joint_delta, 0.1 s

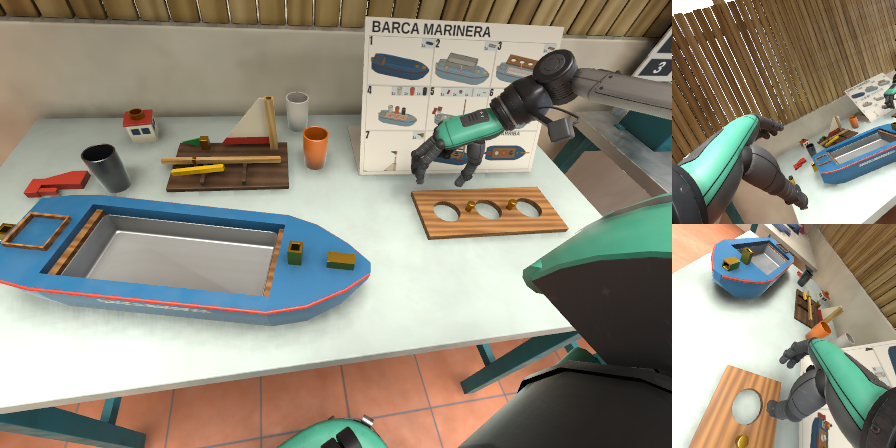R joints 71 102 -76 97 132 -60 -73, 393 -466 84, -1 4 -100, 59 81 3, 60, tips 15 10 124, 23 84 126, 6 84 125, -10 40 66, -21 39 60. L joints 97 118 -75 107 164 -64 -55, 368 410 341, 31 -59 -74, -65 43 -62, 96, tips 15 12 123, 21 -106 124, 4 -106 125, -13 -107 122, -28 -104 102. Torso joints 218. Base. Head -32 43. Camera 136 -43 463, 51 -38 -77, -52 -85 8

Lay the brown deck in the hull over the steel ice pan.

R493509476436528425356499t500500500i500500500m500500500r500500500l500500500 Lt500500500i500500500m500500500r500500500l500500500 B500500500 E501500
